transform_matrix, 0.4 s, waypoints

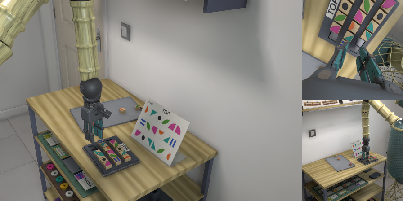R 490 -353 79, 0 0 -100, -94 33 0, 34. Base. Camera -412 -933 825, 83 30 -47, 36 -93 4
matrix: -0.328 -0.945 0.004 0.490 -0.945 0.328 -0.003 -0.353 0.001 -0.005 -1.000 0.079; gripper: 0.034
base: 0.000 0.000 0.000

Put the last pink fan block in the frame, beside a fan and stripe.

matrix: 0.114 -0.994 0.004 0.551 -0.994 -0.114 -0.005 -0.306 0.006 -0.004 -1.000 0.079
